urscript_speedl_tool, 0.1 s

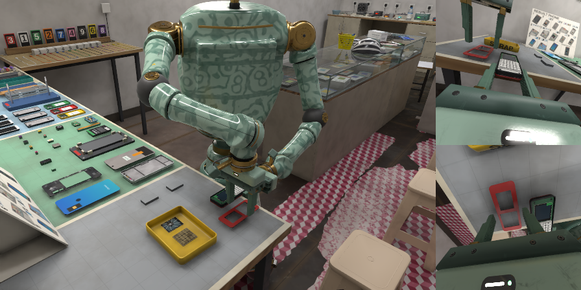R 64 524 652, 0 100 1, -72 0 70, 58. L 67 559 762, -70 -3 -71, -71 -1 70, 50. Base. Camera 559, 0 47 88, 100 -1 0

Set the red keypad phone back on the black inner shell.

speedl(in_tool([0.000, 0.000, 0.000, 0.00, 0.00, 0.00]), a=5) # right
rq_move(120) # right
speedl(in_tool([0.000, 0.000, 0.000, 0.00, 0.00, 0.00]), a=5) # left
rq_move(161) # left
set_base([0.000, 0.000, 0.00])
